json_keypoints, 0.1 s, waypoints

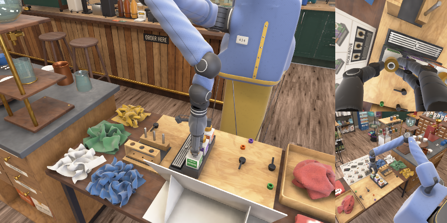R 807 -58 144, -2 -1 -100, -96 -27 2, 27, tips 0 -27 177, 15 24 178, -15 21 177. Base. Camera 1486 166 803, -74 -38 -56, -45 89 -1
{"arm": {"points": [809.1, -57.0, 263.9, 829.8, -51.3, 143.5, 784.3, -64.1, 144.3], "thumb": [0.0, -27.2, 176.6], "index": [15.2, 24.4, 177.8], "middle": [-15.2, 20.9, 177.1]}, "base": [0.0, 0.0, 0.000]}

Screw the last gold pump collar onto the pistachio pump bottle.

{"arm": {"points": [807.7, -59.6, 262.3, 820.4, -64.1, 141.9, 789.9, -52.3, 142.7], "thumb": [0.0, -13.9, 172.4], "index": [15.2, 16.0, 175.2], "middle": [-15.2, 16.4, 175.3]}, "base": [-0.1, -0.1, 0.000]}
